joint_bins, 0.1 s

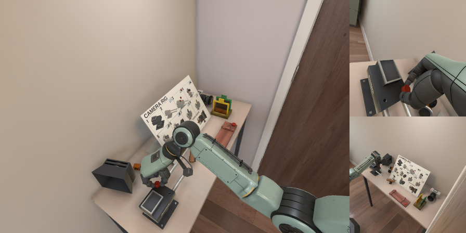R joints -24 37 78 25 -85 -38, 661 373 112, 1 2 -100, 39 92 3, 7, tips 20 38 148, 21 74 150, 8 54 76, -14 51 68. Torso joints 615. Base. Camera 311 420 704, 71 -31 -63, -47 -88 -10

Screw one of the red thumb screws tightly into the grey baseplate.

123 123 138 109 132 158 0 128 128 128 128 128 128 128 128 128 128 128 128 128 128 128 128
